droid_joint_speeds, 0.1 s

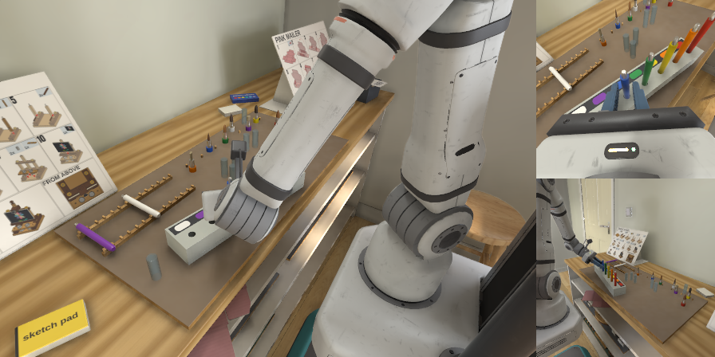R joints -48 10 140 -67 62 145, 404 111 94, 56 -59 -58, -72 -69 0, 24. Torso joints 345. Base. Camera 111 499 502, 38 -71 -59, -86 -50 5

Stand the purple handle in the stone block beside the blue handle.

[0.07, -0.43, -0.17, 0.33, 0.08, -0.81, 0.78, -0.001, 0.000, 0.000, 0.00]
